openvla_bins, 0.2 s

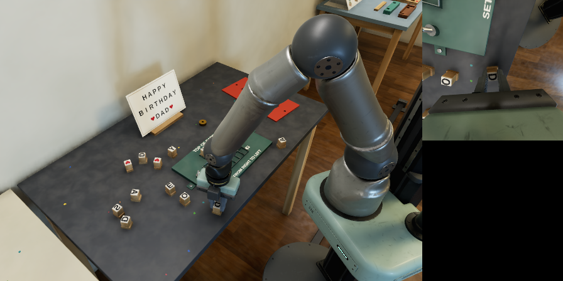R 19 191 926, 0 74 67, 94 24 -26, 21. Base. Camera 786, 0 -74 -68

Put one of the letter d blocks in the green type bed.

128 108 127 128 133 132 0 128 128 128
